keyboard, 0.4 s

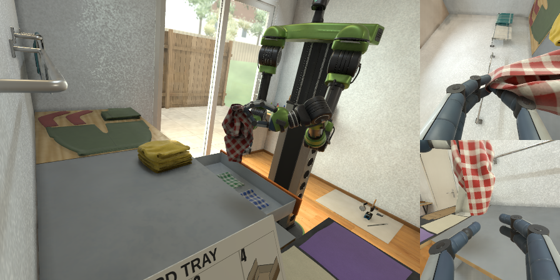R 167 392 923, -43 0 -90, -90 0 43, 32, tips 0 -25 146, 12 24 147, -12 24 147. L 156 165 766, -98 -17 13, -17 99 3, 0, tips 0 7 146, 12 -7 147, -12 -5 147. Base. Camera 1382, 4 36 93, 99 -12 0

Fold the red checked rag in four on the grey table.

R> x1 L> w8 q8
